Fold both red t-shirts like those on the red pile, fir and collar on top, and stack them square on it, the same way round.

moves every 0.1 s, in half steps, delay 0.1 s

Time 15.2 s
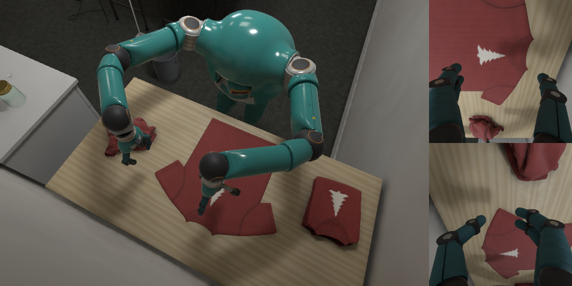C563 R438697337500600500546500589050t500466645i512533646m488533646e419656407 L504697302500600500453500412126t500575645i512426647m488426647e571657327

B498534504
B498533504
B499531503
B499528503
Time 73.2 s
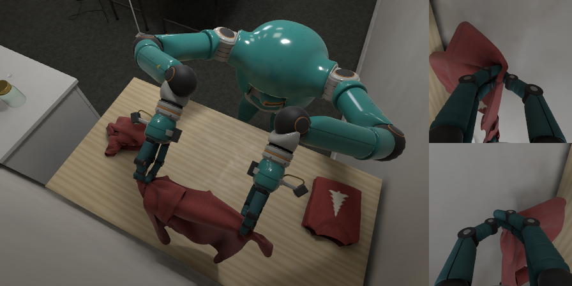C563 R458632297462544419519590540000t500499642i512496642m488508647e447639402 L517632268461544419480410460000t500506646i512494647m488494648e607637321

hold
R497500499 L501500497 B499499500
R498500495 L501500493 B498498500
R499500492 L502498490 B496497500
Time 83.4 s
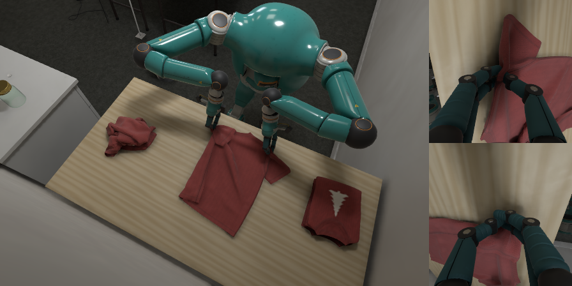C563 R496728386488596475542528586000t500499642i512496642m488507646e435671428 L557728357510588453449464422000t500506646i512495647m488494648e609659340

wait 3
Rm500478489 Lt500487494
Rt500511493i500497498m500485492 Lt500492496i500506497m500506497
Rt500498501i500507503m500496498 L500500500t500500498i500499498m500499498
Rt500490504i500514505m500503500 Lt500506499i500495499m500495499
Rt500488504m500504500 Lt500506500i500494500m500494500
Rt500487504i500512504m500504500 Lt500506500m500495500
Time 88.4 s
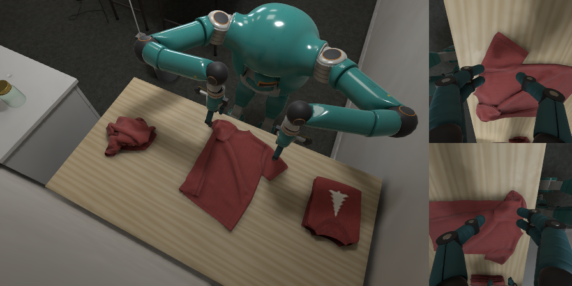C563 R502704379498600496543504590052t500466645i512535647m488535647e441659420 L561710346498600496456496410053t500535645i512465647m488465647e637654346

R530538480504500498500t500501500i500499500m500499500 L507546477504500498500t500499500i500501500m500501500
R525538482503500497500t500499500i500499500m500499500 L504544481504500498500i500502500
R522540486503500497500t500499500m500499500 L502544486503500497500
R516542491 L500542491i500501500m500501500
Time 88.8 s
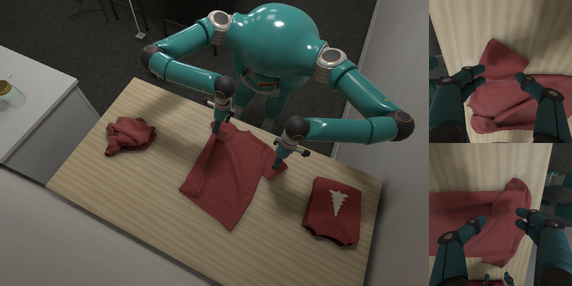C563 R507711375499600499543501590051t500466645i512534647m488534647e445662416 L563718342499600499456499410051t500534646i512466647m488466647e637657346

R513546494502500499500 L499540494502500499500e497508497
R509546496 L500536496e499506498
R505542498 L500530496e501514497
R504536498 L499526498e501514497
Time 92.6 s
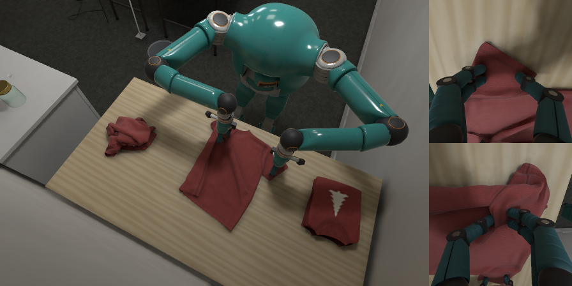C563 R510727373500600500543500590021t500481645i512519646m488519646e447671412 L563731340500600500456500410050t500534646i512467647m488467647e636663344

R499500498t500508497i500494498m500494498
Rt500507498i500494499m500494499 Lt500501500
R499498498t500506498i500495499m500495499
R499498498i500496499m500496499
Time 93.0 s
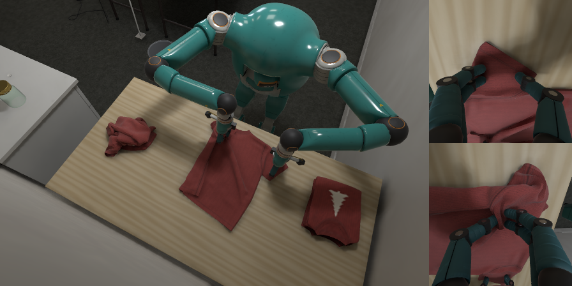C563 R510727372500600500543500590007t500489642i512513645m488513645e447671412 L563731340500600500456500410051t500534645i512467647m488467647e636663344

Rt500503499i500496499m500496499
R499500498t500503500
Ri500497500
R499500498t500503500i500497500m500498500
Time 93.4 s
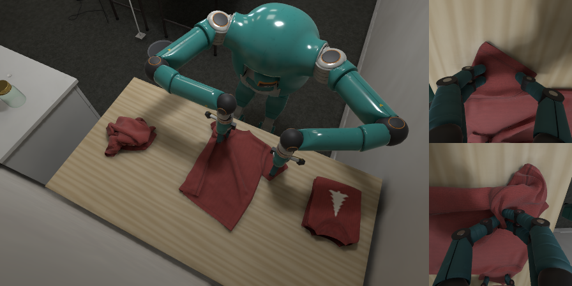C563 R510727372500600500544500590000t500492642i512510644m488509644e447671412 L563731340501600500456500410051t500535645i512467647m488467647e636663344

R499500498m500497500 Lt500499500
R499498498t500503499i500496499
R499498498t500504499m500496499
Ri500496499
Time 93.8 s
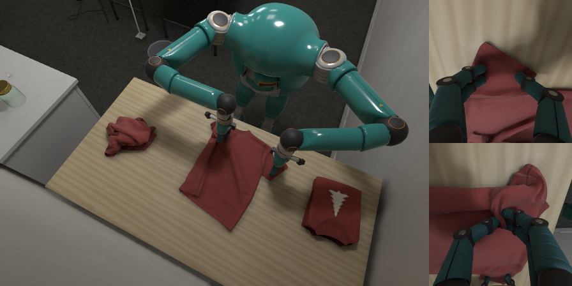C563 R509726372500600500543500590000t500493642i512509644m488509644e447671412 L563731340500600500456500410050t500534645i512467647m488467647e636663344

R499500498
Rt500504498i500495499m500496499
Rt500505498
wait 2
Ri500495498m500495498 Lt500501500
R498496501
R496490502
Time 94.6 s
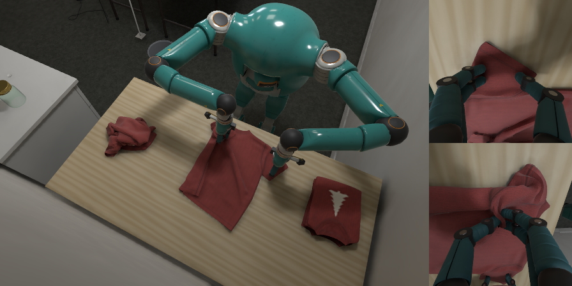C563 R509726371500600500543500590000t500493643i512509645m488508645e447671412 L563731340500600500456500410051t500534645i512467647m488467647e636663344

R492482501
R488476503
R487472506
R489472505
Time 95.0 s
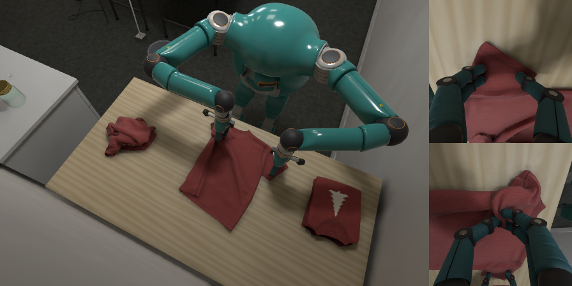C563 R507722372500600500544500590000t500493643i512508645m488508645e446669413 L563731340500600500456500410051t500535645i512467647m488467647e636663344

R493480503
R495488502 Lt500499500
hold
hold
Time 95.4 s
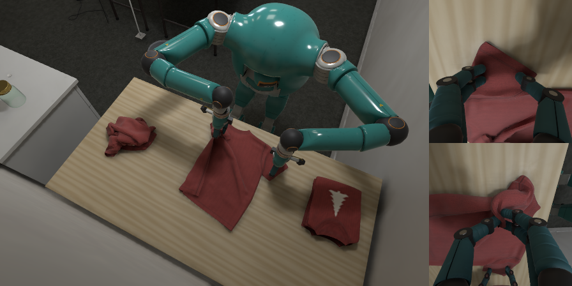C563 R506718373500600500544500590000t500493643i512508645m488508645e445667415 L563731340500600500456500410051t500534645i512467647m488467647e636663344

hold
R500498500
R496496500499500498500
R491494500 Lm500500499
R486490502498500495500
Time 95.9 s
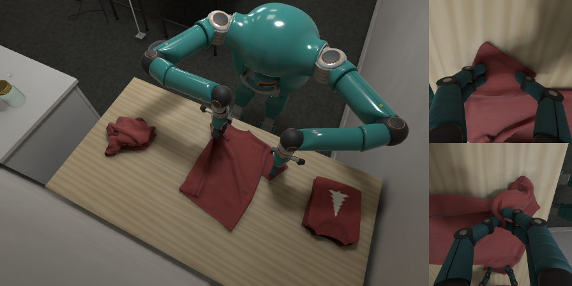C563 R505717373501600500543500590000t500493643i512508645m488508645e444667415 L563731340500600500456500410050t500534645i512467647m488467647e636663344

R479486503497500493500
R469482503496500491500 Lt500501500m500500501
R462480504494500487500e466494546 Lm500500501
R458482503493500485500e463494554
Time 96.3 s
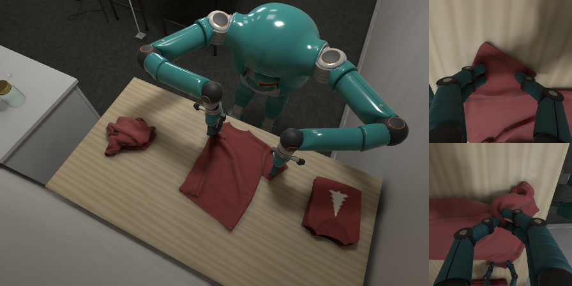C563 R500714373507600497543500590000t500493643i512508645m488508645e440666420 L563731340500600500456500410051t500534645i512467647m488467646e636663344

R457486502493500485500e465496555
R457492502493500485500e469502553
R457496502493500485500
R456502500492500486500 L500500500
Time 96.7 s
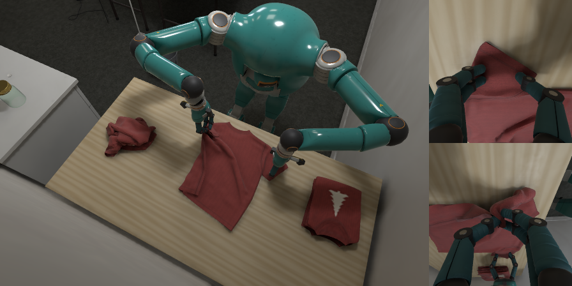C563 R491712374518598492543500590000t500493643i512508645m488508645e432665432 L563731340500600500456500410051t500535645i512467647m488467647e636662344

R455506496491500484500 Lt500499500
R453514497493500484500
R453518497493500484500
R455522496493500484500
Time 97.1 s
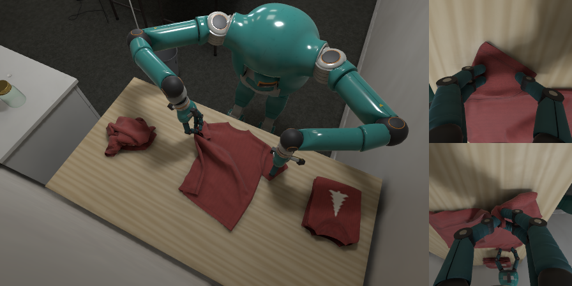C563 R481713373529595486543500590000t500493643i512508645m488508645e427668444 L563731340500600500456500410050t500534645i512467647m488467647e636663344

R456524495491500484500
R459524496492502486500
R461524496493502484500
R464528494493500484500
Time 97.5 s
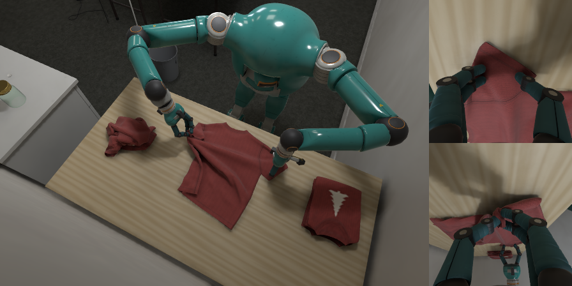C563 R472718372540589480544500590000t500493643i512508645m488508645e424672453 L563731340500600500456500410050t500534645i512467647m488467647e636663344

R467528495492500486500
R474524496492500488500
R479522498496500491500 Lt500501500
R486514498498500495500
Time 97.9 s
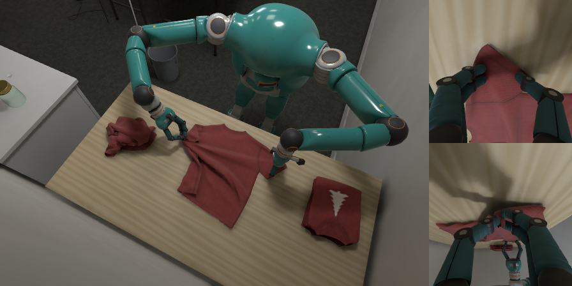C563 R466724371550583476543500590000t500493643i512508645m488508645e423676458 L563731340500600500456500410050t500534645i512467647m488467647e636663344

R492508497498500496500e500498500
R497504499
hold
Lm500499500
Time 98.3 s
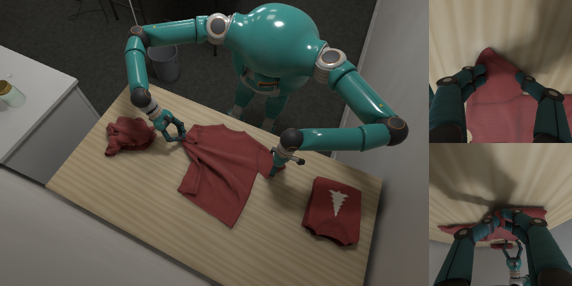C563 R464726371552582475543500590000t500493643i512508645m488508645e423676458 L563731340500600500456500410051t500535645i512467647m488467647e636663344

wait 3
Lt500499500
hold
Rt500504499i500496499m500497499
Rt500503499i500497499
Rt500502499i500498499m500498499
Rt500499500i500501500m500501500
Rt500494502i500503501m500504501
Rt500493502i500504501m500505502 Lt500501500
Rt500494502i500504501
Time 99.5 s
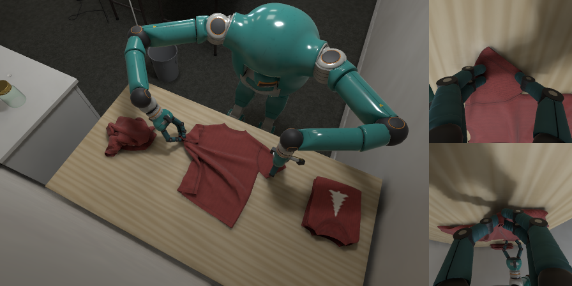C563 R464726371551582475543500590003t500490644i512510646m488510646e423676459 L563731340500600500456500410050t500534645i512467647m488467647e636663344

hold
Rt500496500i500504500m500504500
R498500501
hold
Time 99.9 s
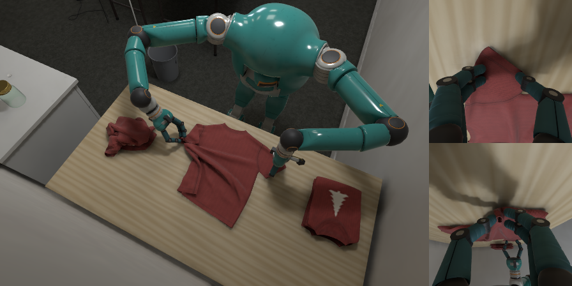C563 R464726371551582475543500590013t500484646i512514646m488514647e423676459 L563731340500600500456500410051t500535645i512467647m488467647e636663344

Rm500501500
Rt500497500i500503500m500503500
hold
hold
R498500501
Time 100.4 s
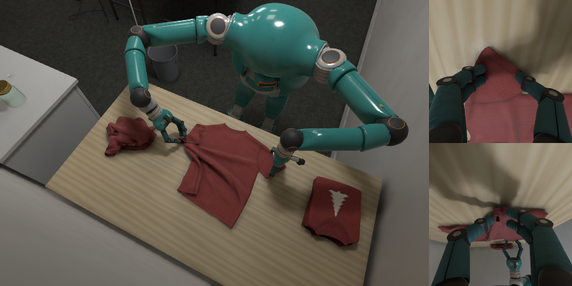C563 R464726371551582475543500590021t500480645i512518646m488518647e423676459 L563731340500600500456500410051t500535645i512467647m488467647e636663344

R498498501502500504500t500497500i500503500m500503500
R497490499506500513500i500503500 Lm500500501
R496480500509500520500t500495500i500505500m500505500 Lm500500501
R493468499512500523500 Lm500501500
R490462498513500525500t500495500i500506500m500505500
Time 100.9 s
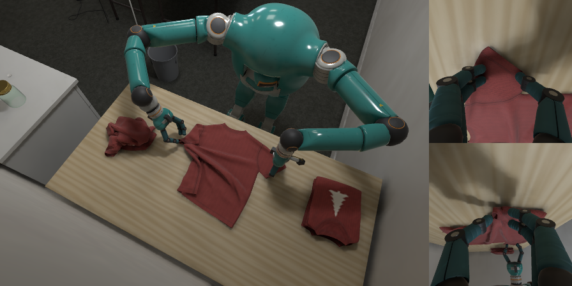C563 R463723371544587478543500590027t500477645i512521646m488521647e423674457 L563731340500600500456500410051t500535645i512467647m488467647e636663344

R489458496511500526500i500504500m500504500 Lm500500499
R490458493511502524500t500496500i500505500m500505500
R496462491512508521500t500497500
R500468485512514517500t500496500i500504500m500504500
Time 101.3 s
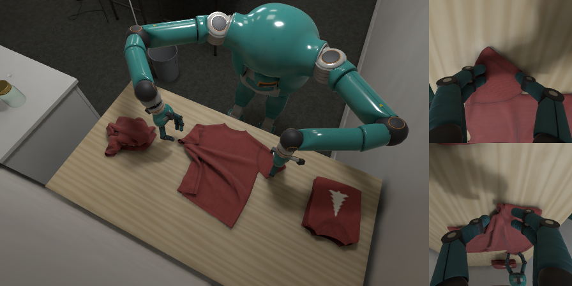C563 R460715370528595486544500590038t500472645i512527646m488527647e425669450 L563731340500600500456500410051t500535645i512467647m488467646e636663344

R505472478509520511500
R510474469509524509500t500496500i500504500m500504500
R515476460509524509500
R521476453509524509500t500496500i500504500m500504500
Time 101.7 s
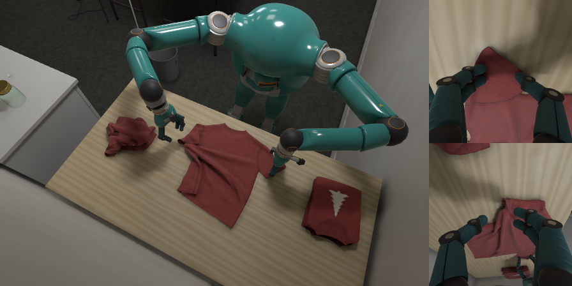C563 R461708366516598490557499582046t500468645i512531647m488531647e428666440 L563731340501600500456500410051t500535645i512467647m488467646e636663344

R526476449509524511500e538478433
R529478443509524511500t500497500i500504500m500504500e544476432
R534480434507524510500
R537484435507524510500t500497500i500503500m500503500
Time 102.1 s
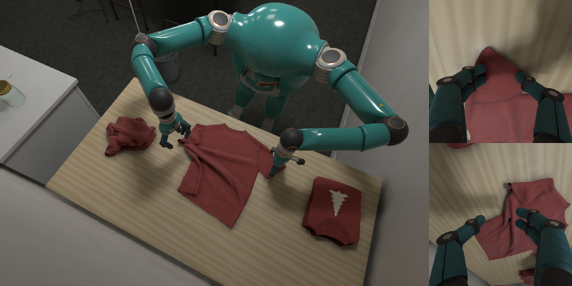C563 R466703355507600495571498571053t500464645i512535646m488534647e437662425 L563731340501600500456500410051t500535645i512467647m488467646e636662344

R534484439506522508500
R528488450505516506500t500498500i500502500m500502500
R518492466502510505500
R510496483501506502500
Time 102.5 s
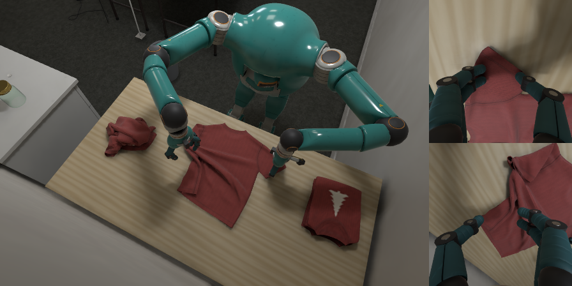C563 R473700342501600500581499558058t500462645i512537646m488537647e450659411 L563731340501600500456500410051t500535645i512467647m488467646e636663344

R504500494 Lt500499500
hold
hold
hold
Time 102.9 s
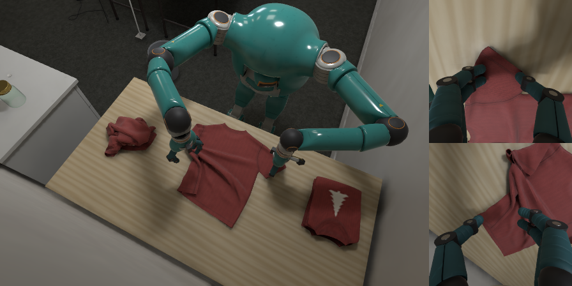C563 R474699339500600500583500556059t500461645i512538646m488538647e453658408 L563731340500600500456500410050t500534645i512467647m488467646e636663344

L501500502
L503500503i500499500 B502500500
L506500508 B505499500
R499500498 L508502512 B507499500
L508502514i500500501 B509499500
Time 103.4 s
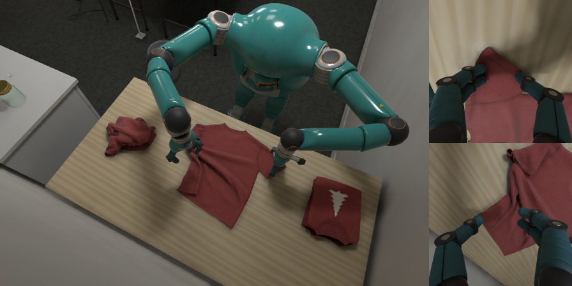C563 R474699339500600500583500556059t500461645i512538646m488538647e453658408 L563731341500600500456500410050t500534645i512467647m488467646e636663344

L512500517i500501500 B511499500
L513502520i500501500 B512498500
L514502522 B513498500
L516500526 B514498500
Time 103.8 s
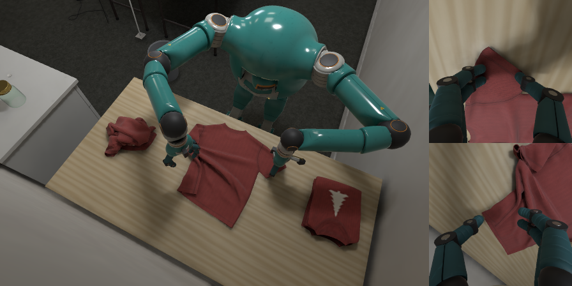C563 R471699335500600500583500556059t500461645i512538646m488538647e450658404 L563731341500600500456500410050t500534645i512467647m488467646e636662341

L518502525 B515498500
L518502525 B515498500
L518502525i500499500 B515498500
L517502523t500501500 B515498500
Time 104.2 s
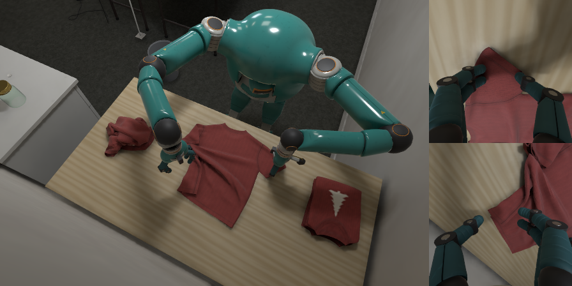C563 R468699329500600500583500556059t500461645i512538646m488538647e447658398 L563731341500600500456500410050t500534645i512467647m488467646e636662337

L513500520 B513499501
L513502520m500500501 B512499501
L512502517 B510499500
L510500513e507490506 B508499500
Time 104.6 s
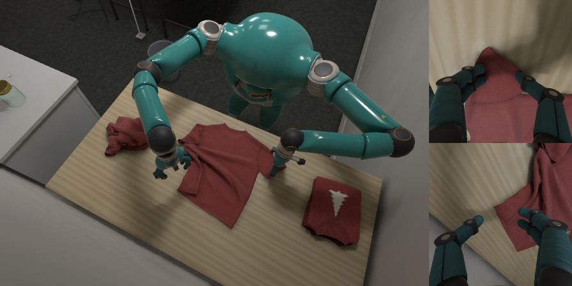C563 R465699324500600500583500556059t500461645i512538646m488538647e444658393 L563731341500600500456500410051t500535645i512467646m488467646e636661334

L507502510 B505499500
L504502505 B503499500
hold
hold
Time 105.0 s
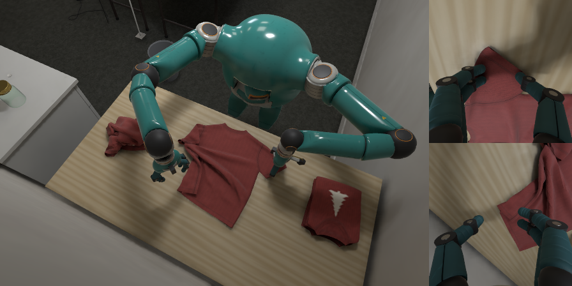C563 R463699322500600500583500556059t500461645i512538646m488538647e442658391 L563731341500600500456501410051t500535645i512466646m488467647e636660333

Lm500499500
hold
Lt500499500
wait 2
R502500499500502500500t500499500 L500500500i500501500
R504500498500504500500t500498500i500502500m500502500
R507500497498508501500
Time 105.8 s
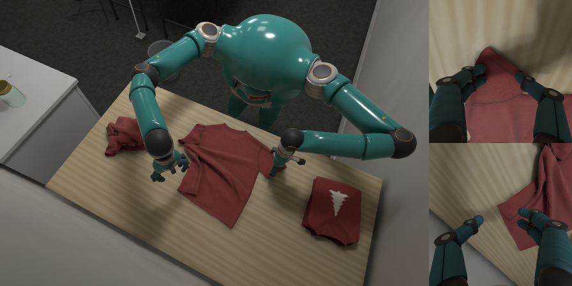C563 R463699322500600500583500556060t500461645i512538646m488538647e442658391 L563731341500600500456501410050t500534645i512467646m488467647e636660333

R511502495497512499500t500497500i500503500m500504500
R516504493496518500500t500497500i500503500m500503500
R520506491496522500500t500496500i500504500m500504500
R522508490496524500500t500496500i500504500m500503500
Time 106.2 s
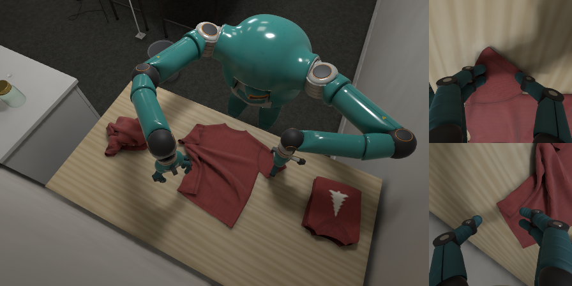C563 R466700321500600498588501548065t500458645i512540646m488541647e443659390 L563731341500600500456500410050t500534645i512467647m488467647e636660333

R522510490496526500500t500496500i500504500m500504500
R525512491496528500500t500496500i500504500m500504500
R525514491496528500500t500496500i500504500m500504500 Li500500501m500499499
R523518492496526500500t500496500i500504500m500504500
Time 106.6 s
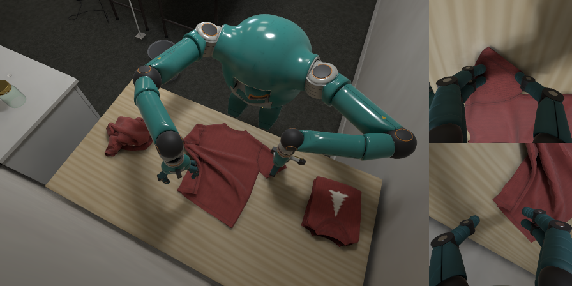C563 R471702319500600494596502530074t500454645i512545646m488545647e444660389 L563731341500600500456500410050t500534645i512467647m488467647e636660333

R522520490496526500500t500496500i500504500m500504500 Lm500499500
R523522492494528501500t500496500i500504500m500504500 Lm500500501
R523524492494528501500m500503500 Li500500499
R521524493496528500500t500496500i500505500m500505500 Lm500501500
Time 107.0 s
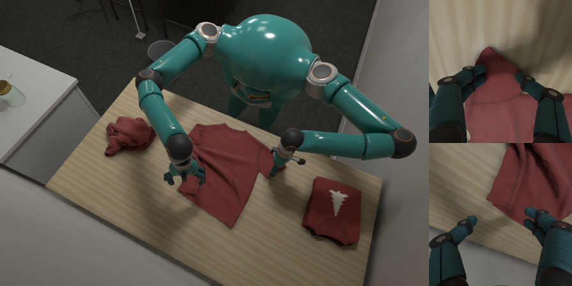C563 R476707316498599490600503506084t500449645i512550647m488550647e446663387 L563731341500600500456501410050t500534645i512467647m488466647e636660333

R521526493496528500500i500503500m500503500e506506495
R521528493496526500500t500495500i500505500m500505500
R521528493496526500500t500497500i500503500m500503500
R521530493494528501500t500495500i500505500m500505500
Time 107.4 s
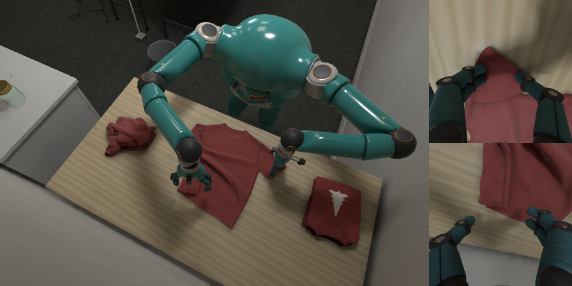C563 R480712315496599488599503488092t500445646i512554647m488554647e447664386 L563731341500600500456501410050t500534645i512467646m488467646e636660333

R519530494494528501500t500497500i500503500m500503500
R519532494495526498500t500495500i500505500m500505500
R519534494497526497500t500497500i500503500m500503500
R517538495497524499500t500497500i500504500m500504500
